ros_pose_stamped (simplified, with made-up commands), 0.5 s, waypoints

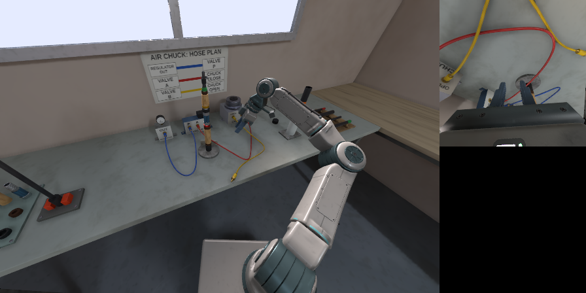R 592 79 116, 5 44 -90, -100 9 -1, 30. Base. Camera 6 152 540, 73 2 -68, 3 -100 0
pose: {position: {x: 0.5920, y: 0.0795, z: 0.1162}, orientation: {x: -0.658, y: 0.718, z: 0.151, w: 0.171}}
gripper: {position: 0.0298}
base: {forward: 0.0000, left: 0.0000, turn_left: 0.000}

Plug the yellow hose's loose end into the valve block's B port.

pose: {position: {x: 0.4874, y: 0.0821, z: 0.0993}, orientation: {x: -0.847, y: 0.483, z: 0.192, w: 0.110}}
base: {forward: -0.0001, left: 0.0000, turn_left: 0.000}
